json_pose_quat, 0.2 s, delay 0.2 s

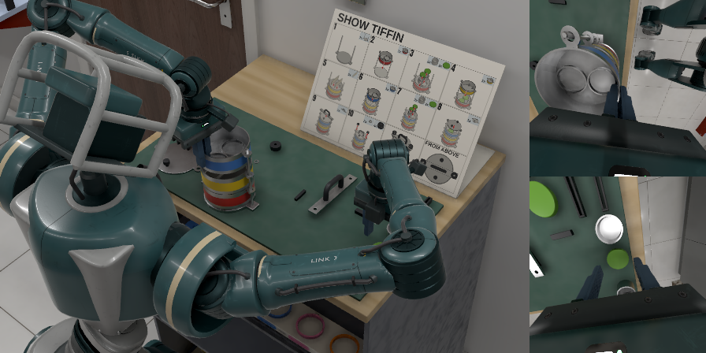R 441 -299 63, 0 -1 -100, 0 -100 1, 55. L 338 75 146, 0 0 -100, -99 16 0, 4. Base. Camera -457 -809 1177, 55 49 -68, 63 -77 -6
{"right": {"position": [0.441, -0.299, 0.063], "rotation": [0.003, 1.000, -0.002, 0.002], "gripper": 0.055}, "left": {"position": [0.338, 0.075, 0.146], "rotation": [0.003, -0.648, 0.762, 0.001], "gripper": 0.004}, "base": [0.000, 0.000, 0.000]}

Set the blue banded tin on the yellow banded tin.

{"left": {"position": [0.339, 0.076, 0.145], "rotation": [0.003, -0.648, 0.762, 0.000], "gripper": 0.000}}
